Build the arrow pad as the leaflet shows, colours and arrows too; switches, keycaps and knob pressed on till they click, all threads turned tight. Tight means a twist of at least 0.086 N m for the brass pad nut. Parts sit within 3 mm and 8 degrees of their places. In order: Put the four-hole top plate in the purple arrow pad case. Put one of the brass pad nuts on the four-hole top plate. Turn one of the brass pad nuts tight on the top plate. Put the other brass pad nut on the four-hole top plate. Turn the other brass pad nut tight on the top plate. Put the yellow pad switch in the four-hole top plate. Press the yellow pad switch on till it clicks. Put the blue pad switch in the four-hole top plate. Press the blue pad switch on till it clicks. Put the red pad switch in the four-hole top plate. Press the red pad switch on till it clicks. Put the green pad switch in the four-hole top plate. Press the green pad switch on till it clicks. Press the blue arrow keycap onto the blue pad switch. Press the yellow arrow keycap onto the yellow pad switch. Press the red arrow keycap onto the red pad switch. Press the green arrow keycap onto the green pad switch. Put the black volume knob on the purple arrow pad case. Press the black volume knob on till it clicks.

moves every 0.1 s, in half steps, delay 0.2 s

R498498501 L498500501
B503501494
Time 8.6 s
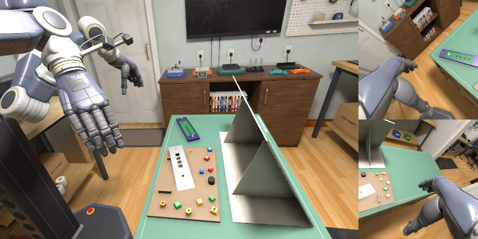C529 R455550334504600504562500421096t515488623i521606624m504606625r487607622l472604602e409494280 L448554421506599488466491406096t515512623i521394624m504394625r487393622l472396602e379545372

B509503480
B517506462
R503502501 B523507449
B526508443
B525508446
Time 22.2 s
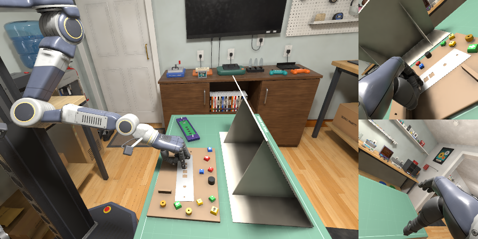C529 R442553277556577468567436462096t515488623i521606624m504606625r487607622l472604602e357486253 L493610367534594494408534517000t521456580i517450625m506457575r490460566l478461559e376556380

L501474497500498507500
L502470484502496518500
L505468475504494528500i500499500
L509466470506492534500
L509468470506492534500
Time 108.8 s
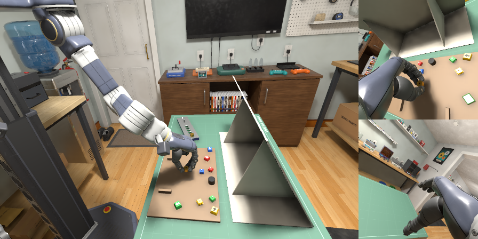C529 R442552277556577468567436462096t515488623i521606624m504606625r487607622l472604602e357486253 L496600358500600499412500453007t514465624i524442625m506443624r490457556l478458551e433564413

L498500628500442500500
L499500630503444501500
L499500630503444501500
L498500628500442500500e493502522
L498500628500442500500e500500522
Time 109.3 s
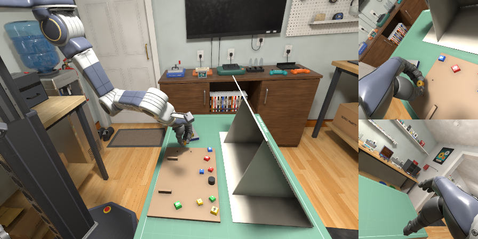C529 R442553277556577468567436462096t515488623i521606624m504606625r487607622l472604602e357486253 L496600392500600499448500415007t514465624i524442625m506443624r490457556l478458551e425568421

L498500628503442501500e505498518
L497500626503444501500
L497498626500444500500
L498500624500446500500
L497506605500454500500
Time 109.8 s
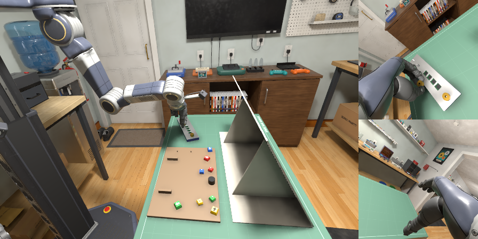C529 R442553277556577468567436462096t515488623i521606624m504606625r487607622l472604602e357486253 L496600427500600500500500400007t514465624i524442625m506443624r490457556l478458551e424568426

L498510580502464499500
L499512549503478501500
L498510523501490502500
L499506506502496499500
hold
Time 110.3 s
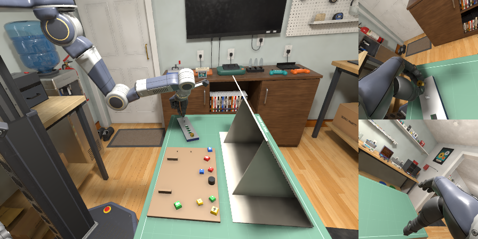C529 R442552278556577468567436462096t515488623i521606624m504606625r487607622l472604602e357486253 L495603452500600500537500407007t514465624i524442625m506443624r490457556l478458551e428566430

L497500499i498507497m500504498
hold
hold
L498502501501500497500
L497504502501500494500
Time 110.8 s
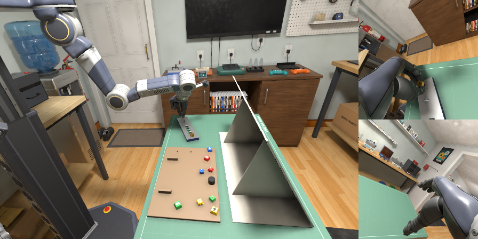C529 R442552277556577468567436462096t515488623i521606624m504606625r487607622l472604602e357486253 L495603453500600501539500408007t514465624i523442625m506443624r490457556l478458551e429566430

L497506502501500494500
L497506502499500496500
L497508499
L497508499
L498506501
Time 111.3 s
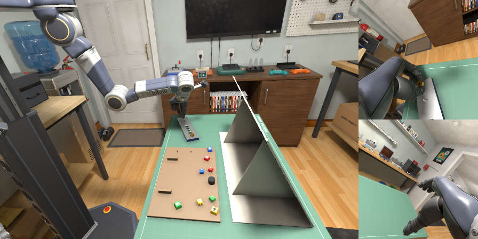C529 R442552277556577468567436462096t515488623i521606624m504606625r487607622l472604602e357486253 L495605453504600501539500408007t514465624i523442625m506443624r490457556l478458551e427567430

L498504501
hold
Lt500489497
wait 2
L500498500501524504500
L500500500498552508500
